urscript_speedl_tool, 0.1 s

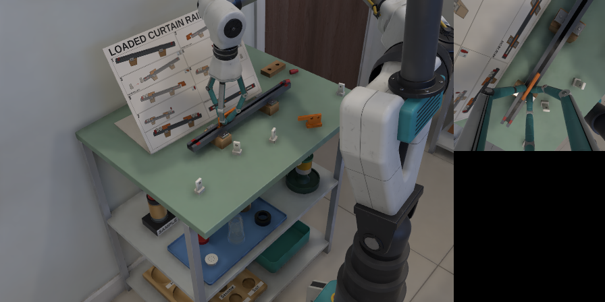R -38 799 1045, -5 100 5, 73 7 -68, 7, tips 0 -14 199, 6 5 199, -7 5 199. Camera 864, -3 66 75, 100 4 0

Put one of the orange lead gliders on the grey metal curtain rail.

speedl(in_tool([-0.049, 0.077, -0.084, -0.08, 0.00, -0.64]), a=5)
rq_move(224)
set_thumb([0.000, -0.073, 0.000])
set_index([0.092, 0.054, -0.003])
set_middle([-0.076, 0.044, -0.001])
